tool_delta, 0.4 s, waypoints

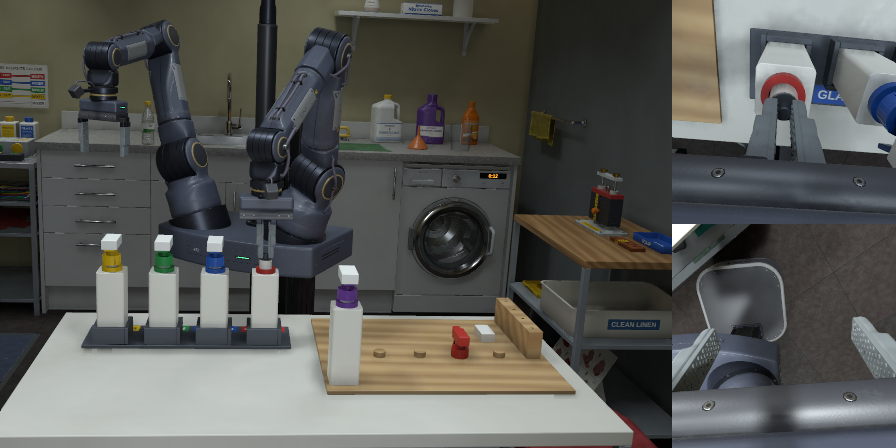R -553 279 1950, 0 100 0, -91 0 41, 110. L -127 432 1628, 1 100 -1, -99 1 -11, 10. Base. Camera 635, 1 22 98, 100 -5 0

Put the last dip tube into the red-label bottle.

R500500500 L500500500500500501518 B500500500
